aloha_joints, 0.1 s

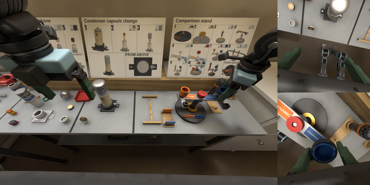R joints 150 63 -114 105 -78 88 166, 493 -366 159, 0 0 -100, 80 -59 0, 63. L joints 151 50 -90 124 -62 97 -104, 383 200 262, 0 0 -100, 0 -100 0, 110. Torso joints 327. Base. Head 1 49. Camera 217 2 465, 66 1 -75, 2 -100 0
[2.643, 0.872, -1.570, 2.166, -1.078, 1.701, -1.815, 1.00, 2.622, 1.108, -1.984, 1.839, -1.363, 1.541, 2.892, 0.57, 0.327, 0.000, 0.000, 0.000, 0.018, 0.851]

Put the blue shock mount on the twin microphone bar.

[2.643, 0.872, -1.569, 2.166, -1.078, 1.701, -1.814, 1.00, 2.620, 1.110, -1.985, 1.842, -1.367, 1.537, 2.893, 0.64, 0.327, 0.000, 0.000, 0.000, 0.021, 0.850]
